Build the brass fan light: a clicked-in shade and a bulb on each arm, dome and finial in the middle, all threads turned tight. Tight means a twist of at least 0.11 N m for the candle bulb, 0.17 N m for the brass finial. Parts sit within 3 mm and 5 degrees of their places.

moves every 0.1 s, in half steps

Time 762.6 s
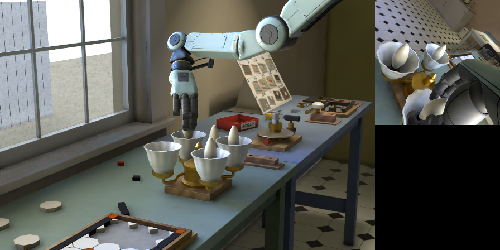C514 R499597671498600499507500400025t520533648i531576650m508577650r487551568e562528653

Rt502520494i498490497m500491496
R499504497
R501512496503502499500t502519495m500491497
R499516497
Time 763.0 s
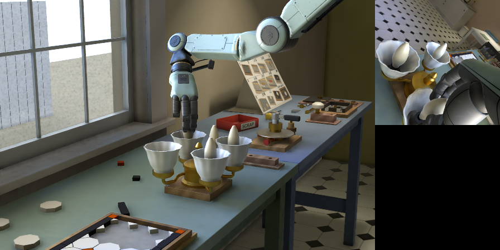C514 R499599670498600500506500400024t520534648i531577650m508577650r487551568e563528652

R501516498
R500512500
R500512500t501517495i499491497m500492497
hold
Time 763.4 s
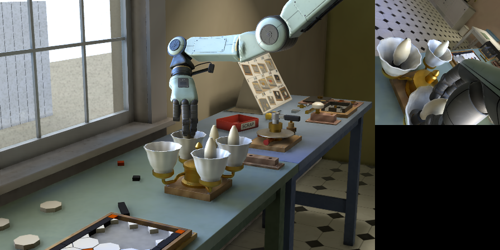C514 R499602670498600501506501400024t520533648i531576650m508577650r487551568e562528652

Rt501516496i499492498
hold
Rt501518495i498492498
R500502500500504500500t501517496
R500504500500532500500
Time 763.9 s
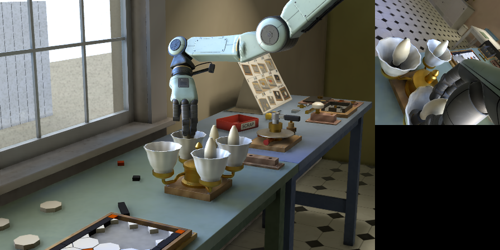C514 R499602670499600501501501400024t520533649i531576650m508577650r487551568e563528652

R500504500500562500500t501516496m500493498
R500504500502576501500i499492498
R500504500502582501500t501515496m500494498
R500504500500584500500i499493498
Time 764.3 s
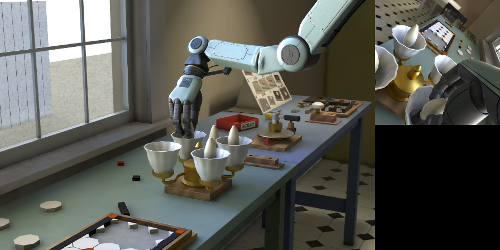C514 R499602670499600502447501415024t520533649i531576650m508577650r487551568e577541646

R500504500500584500500t501514496
R500504500500584500500
R500504500501582503500
R500504500502578501500t501516496i498493498
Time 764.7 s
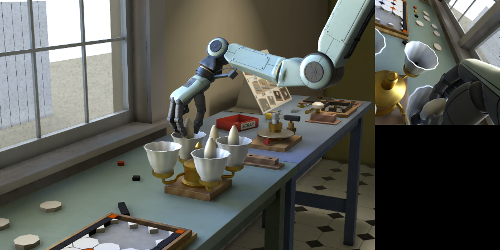C514 R499602670500600502407501462024t520533648i531576650m508577650r487551568e591551635

R500504500500574500500t501517495i498492498m500493497
R500504500500570500500t501518495m500492497
R500504500502566501500t501519495
R500504500502564501500i498491497
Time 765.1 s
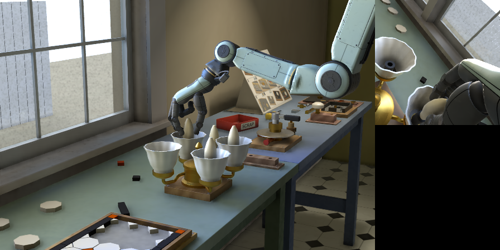C514 R499602670501600501400501507024t520533648i531576650m508577650r487551568e600556625

R500502500501562498500
R500504500501562498500
R500504500500562500500
R500502500500562500500
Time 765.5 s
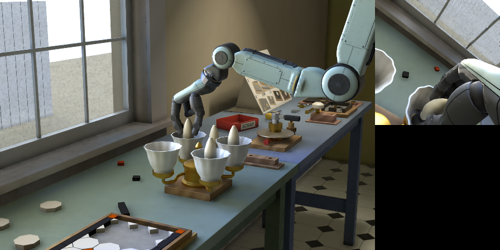C514 R499602670501600500417501556024t519533648i530576650m508577650r487551568e602557620

R500502500501562498500t502520495
R499504502501562498500m499491497
R500504500500562500500
R502502501500564500500t502519495m500492497
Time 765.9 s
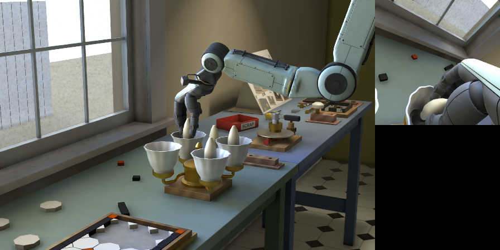C514 R499602670501600500452501588024t519533649i530576650m508577650r487551568e598557619

R501504503499568497500
R499504502499574497500
R500504500501578498500t501518495i499492498m500493497
R500504500501580498500
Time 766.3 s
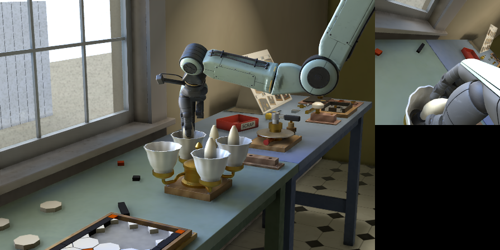C514 R499602671501600499507501600024t520533649i531576650m508577649r487551568e586552619

R502504501498584499500
R502504501498584499500
R500504500498582499500
R502502501499562497500
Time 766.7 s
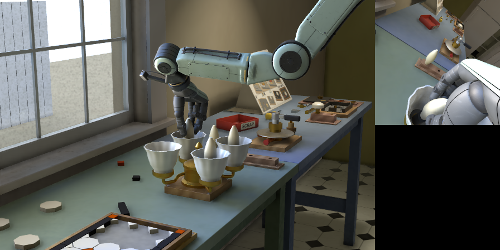C514 R499602671500600499563501577024t519533648i531576650m508577649r487551568e568543623

R502502501498528496500
hold
R502502501497500501500
hold
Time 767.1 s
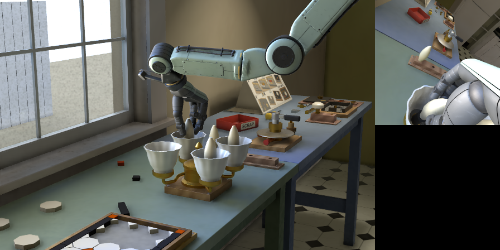C514 R499602671500600499569501573024t519533648i531576650m508577649r487551568e564540625

hold
R499502497500498500500t501509498i499496499m500496499
R499502497503496499500t501500500i500499500m500499500
Rt500499500i500501500m500501500
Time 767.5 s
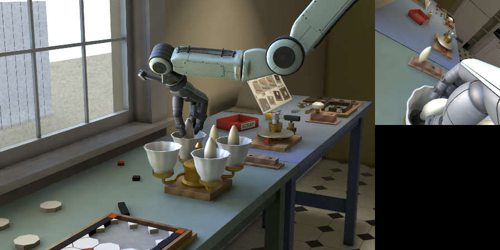C514 R499602671500600500568500573026t519532649i531577650m508578650r487551568e564540624

R499504497500496500500
R499504497499492502500t499500500i500501500m500501500
R498502499499484502500t500499500i500501500m500501500
R500500500500458500500t500495500i500504500m500504500
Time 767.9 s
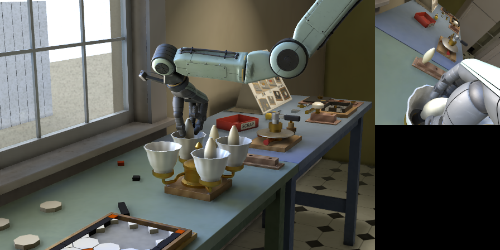C514 R499602670500600500560500580030t519530649i531579650m508580650r487551568e566542623

R501496498500434500500i499504499m500505499
R502496497500422500500t500498500
R503498499502418501500t500501500i500502500m500501500r500498505
R502500501501418503500r500497508
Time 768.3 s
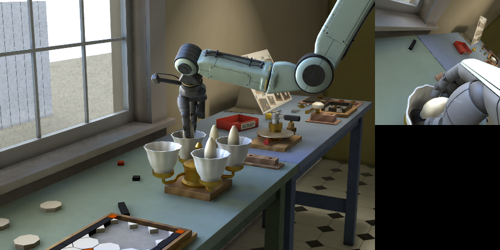C514 R499602670501600500505500600037t519528649i531583650m508584649r487550571e583551619

R501500503499422502500r500497508
R502500501500426500500r500499506
R502500501501430503500r500500504
R500500500501432503500
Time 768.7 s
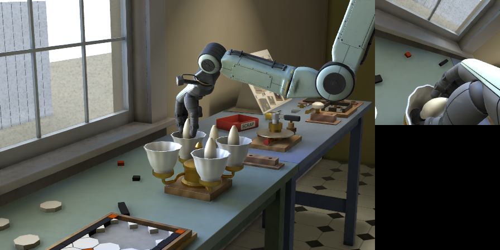C514 R499602670501600500451500587036t519528649i531584650m508584649r487548579e597556618

R500500500501436503500
R500500500499440502500
R501502503499440502500
R499500502499440502500
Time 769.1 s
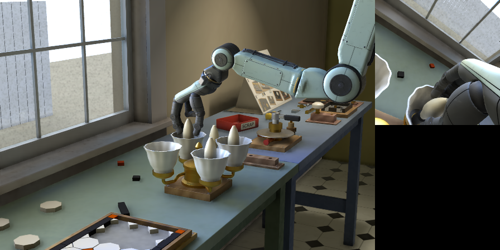C514 R499602670500600500417500556036t519528649i531584650m508584649r487548579e603558619

R502500501499442502500
R502500501499442502500
R499500502500440500500
R499498502500438500500
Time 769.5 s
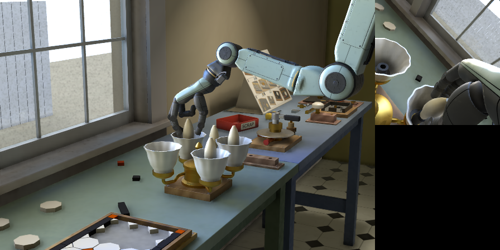C514 R499602670500600501401500513036t519528649i531584650m508584649r487548579e602557623

R500500500498436499500
R499500502498434499500
R501500503498430499500
R502500501498426499500
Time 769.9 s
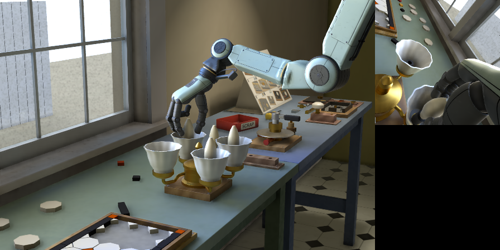C514 R499602671500600500405500469036t519528649i531584650m508584649r487548579e594553632

R500500500498422499500
R499500502500418500500
R499500502500416500500
R500500500499418497500
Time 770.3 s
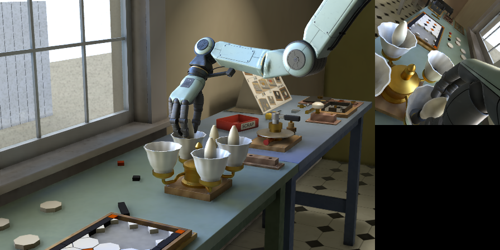C514 R499602671499600500446500416036t519528649i531584650m508584649r487548579e581544644

R500498500499420497500
R500498500499426497500
R498498499501430498500
R499498497501442498500
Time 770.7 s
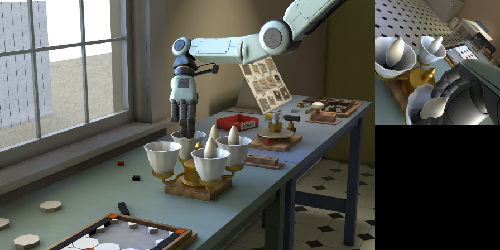C514 R499602671499600500499500400036t519528649i531584650m508584649r487548579e565530652

R500498500499470497500
hold
hold
hold
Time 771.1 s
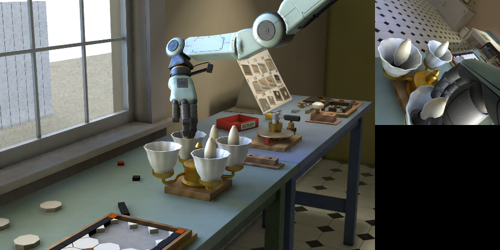C514 R499602671500600499506499400036t519528649i531584650m508584649r487548579e560525654

R501500498502502501500t500503500i500497500m500498500
R500500500502504501500t500505500i500496500m500496500
R500502500t500505500i500495500m500496500
R500500500500504500500t500505500i500495500m500496500
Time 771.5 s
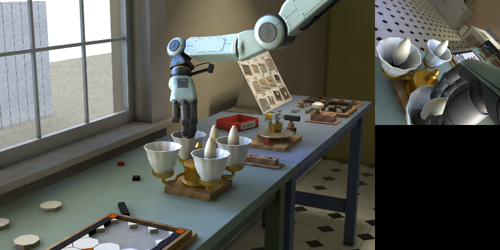C514 R499602671500600500504500400028t519533649i531579650m508580650r487548579e561526653

R500500500500510500500t501507498i499497499m500497499
R500500500500518500500t502525492i498489497m499490496r500501497
R500500500500540500500t505539483i497481493m499482492r500500496
R501500498500562500500
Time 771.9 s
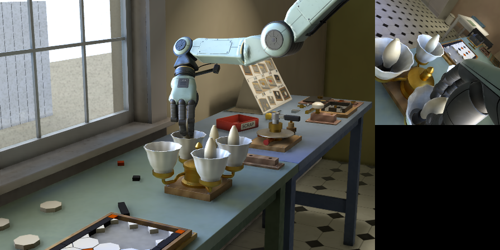C514 R499602671500600500481500402024t520536648i530578650m508579649r487549576e566531652

R501500498500574500500t504537485i498480493m499482492r500500497
R501500498500578500500t504535486i498481494m499482493r500500497
R501500498500582500500t503531489i498483495m499484494r500500497
R501500498502584501500t503527491i497486496m500486495r500501497
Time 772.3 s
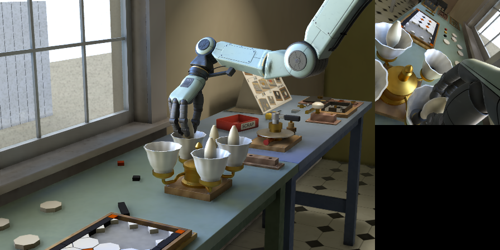C514 R499602671501600499428500430023t519536648i532578650m508578649r487549572e582545643

R501500498502582501500t503522493i498489497m500490496r500501497
R499500497502578501500t502519494i498490497m500491496r500501497
R499500497500576500500t502516495i498491497m500492497r500501497
R499500497500572500500t502516496
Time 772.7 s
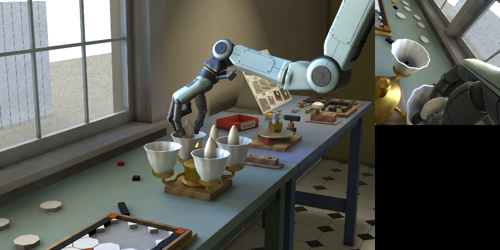C514 R499602671500600499402500482024t519535648i531578650m508578649r487550568e595554631

R499500497502566501500t503519494i498490497m500491497r500502499
R499500497502562501500t503523493i498489497m500490496
R499500497501560498500t503524493i498488497m500489496
R498500499501560498500
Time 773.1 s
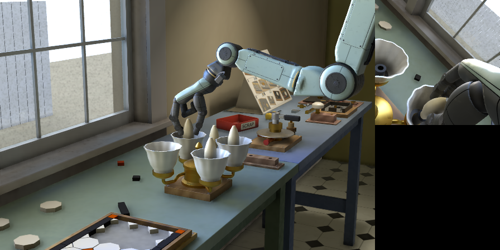C514 R499602670500600499404500529024t519535648i531578650m508578649r487552568e602557623

R498502499501560498500t503523493
R498502499501560498500t503522493i498489496m500490496
R500502500500558500500t503520494i498490497
R500502500501558498500t503519494m500491496
